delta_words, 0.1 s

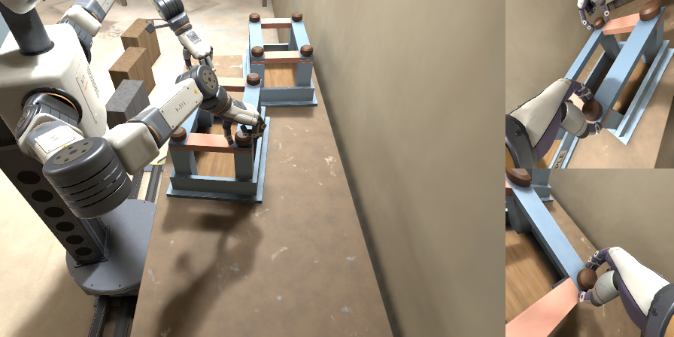R -32 605 684, 0 100 0, 93 0 36, 52, tips 14 13 125, 24 80 125, 6 80 126, -10 41 64, -22 40 58. L -183 605 992, 0 100 0, -81 0 59, 52, tips 15 -13 124, 24 -80 125, 6 -80 125, -10 -41 64, -21 -38 58. Camera 821, -1 73 68, 100 1 0

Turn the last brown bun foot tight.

R right 1 down 1 ccw 20 open 1t501500500i500500500m500500500r500500501l501500501 L right 1 ccw 20t500500500i501500500m500500500r500500501l500500500
